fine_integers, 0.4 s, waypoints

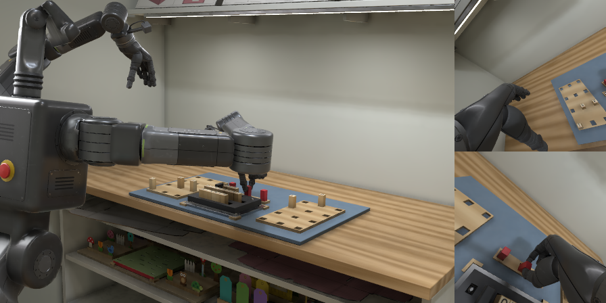R 577 -334 52, 0 0 -100, 98 -20 0, 3, tips 15 33 124, 16 58 125, 7 44 73, -10 41 64, -21 39 58. L 514 17 345, 0 0 -100, -100 0 0, 96, tips 15 12 123, 21 -106 124, 4 -106 125, -13 -107 122, -28 -104 102. Base. Camera -835 -1013 466, 87 46 -19, 47 -88 2
57687,-33366,5184,-24333,-19830,-48,298,1498,3276,12423,1579,5789,12524,655,4359,7284,-988,4062,6439,-2121,3950,5815,51414,1727,34500,22216,-22198,-43,9600,1506,1199,12309,2108,-10566,12423,399,-10620,12530,-1253,-10689,12155,-2813,-10439,10221,0,0,0

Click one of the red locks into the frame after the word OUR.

57076,-33459,9282,-24546,-19597,-44,0,1997,6870,10625,2279,2443,10628,657,4362,6873,-986,4058,6033,-2089,3953,5455,51422,1717,34501,22209,-22191,-26,9600,1506,1198,12309,2108,-10566,12423,399,-10620,12530,-1253,-10689,12155,-2813,-10439,10221,2,-5,-3
